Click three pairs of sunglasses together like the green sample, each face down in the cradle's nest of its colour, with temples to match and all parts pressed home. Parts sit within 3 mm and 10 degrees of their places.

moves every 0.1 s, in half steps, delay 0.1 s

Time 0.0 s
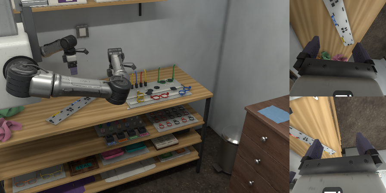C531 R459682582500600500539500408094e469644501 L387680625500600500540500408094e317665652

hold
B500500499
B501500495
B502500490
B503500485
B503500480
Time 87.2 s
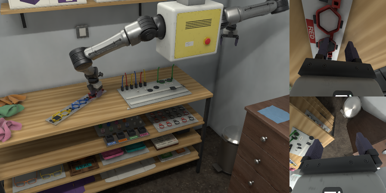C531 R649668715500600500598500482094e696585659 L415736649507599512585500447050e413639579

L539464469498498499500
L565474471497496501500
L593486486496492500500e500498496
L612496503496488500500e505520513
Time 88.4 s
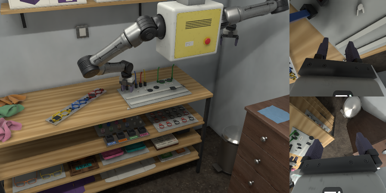C531 R649668715500600500598500482094e696585659 L473728651504600506594499466050e422657588

L621500526497486501500
L620500526497486503500
L622500525495486502500
L621500528496488500500
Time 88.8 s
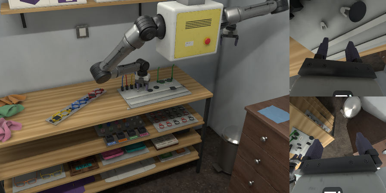C531 R649668715500600500598500482094e696585659 L498728657502600504597499476050e437672601

L607500540497488501500
L586500553497488501500
L550502570497492501500e560512567
L520504580497494501500e538496564
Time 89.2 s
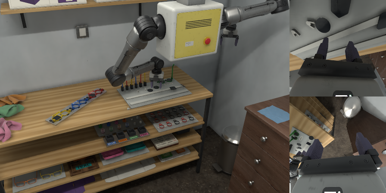C531 R649668715500600500598500482094e696585659 L521728665501600501599500485050e456683614

L492508575
L482514556
L485518530
L494516513
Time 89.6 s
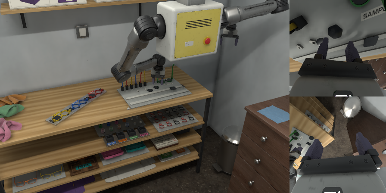C531 R649668715500600500598500482094e696585659 L522730680500600499599500488050e461681625

L498510504
hold
hold
hold
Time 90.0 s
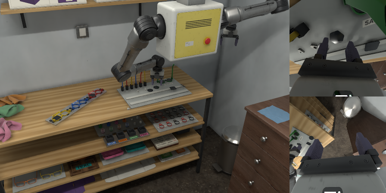C531 R649668715500600500598500482094e696585659 L521732682500600500599500488050e462681626

hold
L497514503500498500500
L493530506500496500500
L494536504500496500500
L499532502
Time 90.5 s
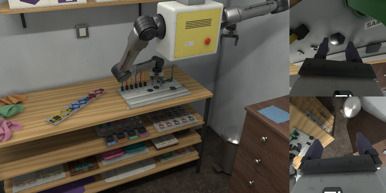C531 R649668715500600500598500482094e696585659 L520735682500600500599500489050e462682625

L500518500
L500506500
hold
hold
L500500500500500500495
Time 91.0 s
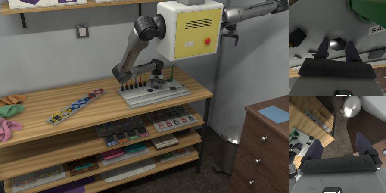C531 R649668715500600500598500482094e696585659 L520740682500600500599500490050e463683624

hold
hold
hold
L500500500500500500495
hold
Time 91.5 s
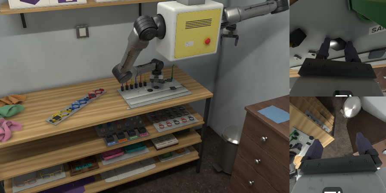C531 R649668715500600500598500482094e696585659 L520740682500600500599500490041e463683624

L500500500500500500495
hold
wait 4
L500492500
L500482500
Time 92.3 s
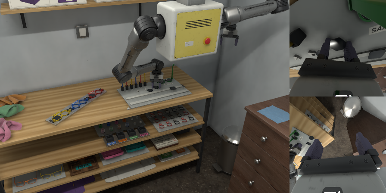C531 R649668715500600500598500482094e696585659 L520740682500600500599500490041e463683624

L499464502
L499448502
L500432500
L501424498
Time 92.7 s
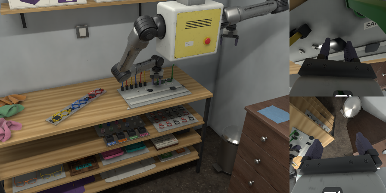C531 R649668715500600500598500482094e696585659 L520731683500600500599500490041e462682625

L500420500e485484520
L499420502e485482524
L496420500
L492420499e477472527
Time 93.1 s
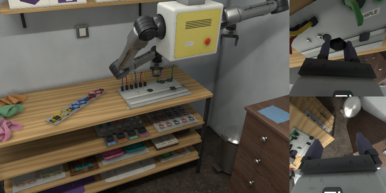C531 R649668715500600500598500482094e696585659 L519714683500600500599500490041e459678629

L472428494500504500500e451452529
L447440492500508500500e422434523
L418462484500510500500e400422500
L396480479500512500500e398428469
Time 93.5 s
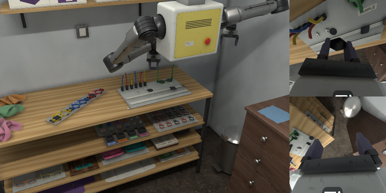C531 R649668715500600500598500482094e696585659 L512700681500600501599500486041e449669634

L381492477498514499500
L377498477498516499500
L377500477500516500500
L375500476499516502500
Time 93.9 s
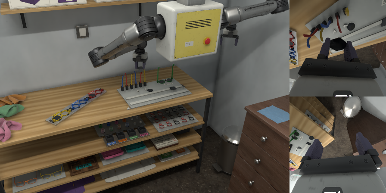C531 R649668715500600500598500482094e696585659 L487698676501600500597499476041e429656623

L375500476499516502500
L377500477500516500500
L377500477500516500500
L377500477499516502500
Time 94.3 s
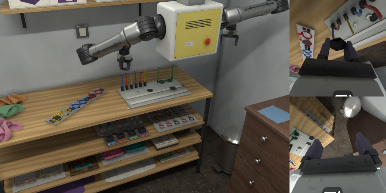C531 R649668715500600500598500482094e696585659 L461698671500600500593500464041e416645606

L377500477501516503500
L377502477502514501500
L380508476500514500500
L385516479500516500500
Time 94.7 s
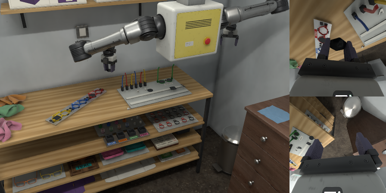C531 R649668715500600500598500482094e696585659 L435698666500600500589500454041e411635592

L405540483500514500500
L431566488500510500500
L464592493
L486602498
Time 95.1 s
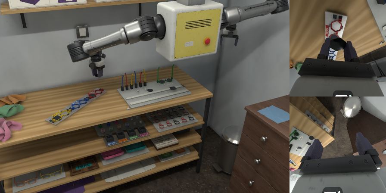C531 R649668715500600500598500482094e696585659 L416708663501600500585499447041e410633586

L498596499
L503584499
L502564501
L502548501
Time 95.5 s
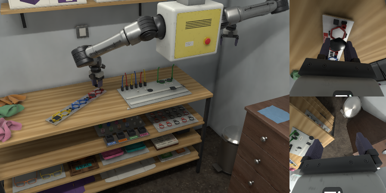C531 R649668715500600500598500482094e696585659 L415728662500600500584500447041e414642590

L502530501
L500520500
hold
L500502500
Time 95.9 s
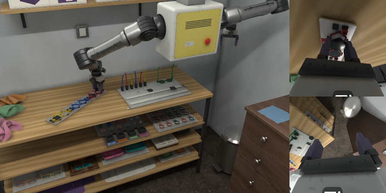C531 R649668715500600500598500482094e696585659 L416734663500600500585500447041e415646592

hold
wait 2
L500508500503500499500
L499514502504500500500
L502516501504500500500
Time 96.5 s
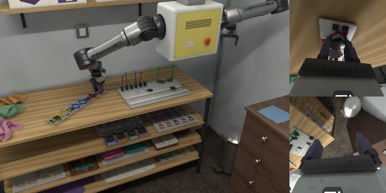C531 R649668715500600500598500482094e696585659 L415735663501600501585500447041e416646592

L502512501
L500508500
hold
hold
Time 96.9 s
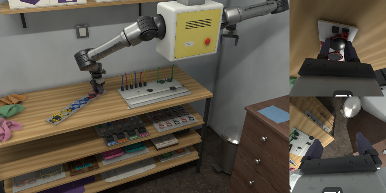C531 R649668715500600500598500482094e696585659 L416737663500600503585501447041e416647592

hold
L500500500500500500510
L500500500500500500506
hold
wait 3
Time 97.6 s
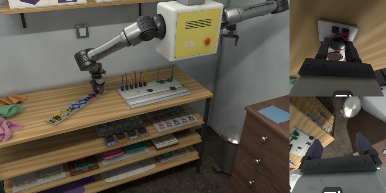C531 R649668715500600500598500482094e696585659 L416737663500600503585501447047e416647592

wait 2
L502496496497500501500
L507490490494500504500
L511490479488500508500
L518494469483500510500
L519502471483500510500
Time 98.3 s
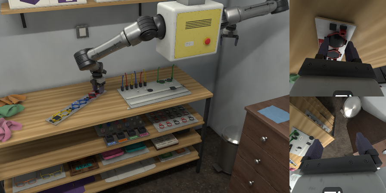C531 R649668715500600500598500482094e696585659 L417735661498600498585501447047e416647592

L512510481486500507500
L506512492
hold
L501504498
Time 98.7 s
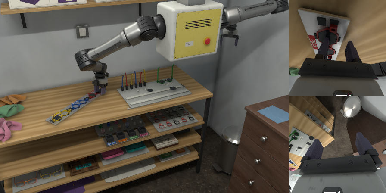C531 R649668715500600500598500482094e696585659 L420737656492599489585500447047e416647592

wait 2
L501510498
L501516498
L501522498
L501526498
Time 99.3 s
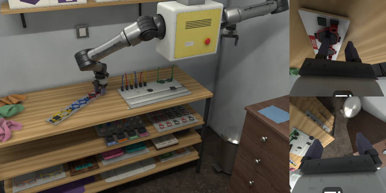C531 R649668715500600500598500482094e696585659 L420737656492599489585501447046e417648592

hold
hold
L502514496
L502504496
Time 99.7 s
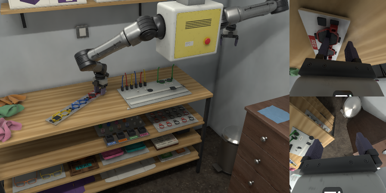C531 R649669715500600500598500482094e696585659 L419737656492599490585502447046e417648592

L501500498
hold
hold
L501494498498500499503
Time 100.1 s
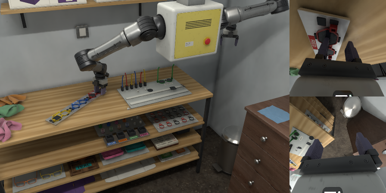C531 R649668715500600500598500482094e696585659 L420737656492599489585501447047e416648592

L502486496
L506472487
L514462473
L530464450500502500500e483464458
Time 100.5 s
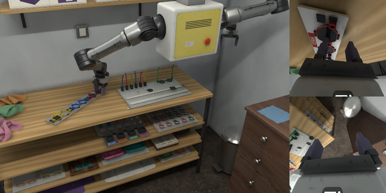C531 R649668715500600500598500482094e696585659 L420734655493599488585500447050e416646591

L548474434e486464452
L572486440501506498500
L593496457500510496500
L611500489502514496500
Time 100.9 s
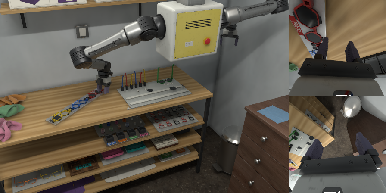C531 R649668715500600500598500482094e696585659 L430728643492599489583500445050e413640582

L621502513502518496500
L624502525502518496500
L623502527502518496500
L623500529502520494500
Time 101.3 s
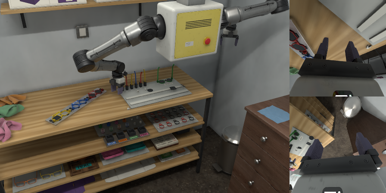C531 R649668715500600500598500482094e696585659 L454728644494599491576499435050e417648586

L623500529502520494500
L623500529502518496500
L624500530502518496500e555558570
L624500530502518496500e562554573
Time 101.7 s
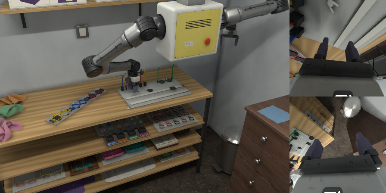C531 R649668715500600500598500482094e696585659 L480728650495600493567498425050e426661598

L623500529503518497500e569552571
L621500526503520497500
L623502527503520497500
L623500529502518496500
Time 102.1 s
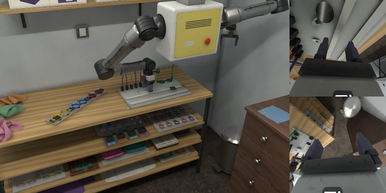C531 R649668715500600500598500482094e696585659 L506728656497600496556498417050e440672614

L623500529502518496500
L623500529503518497500
L620500530503518497500
L603500538503518497500
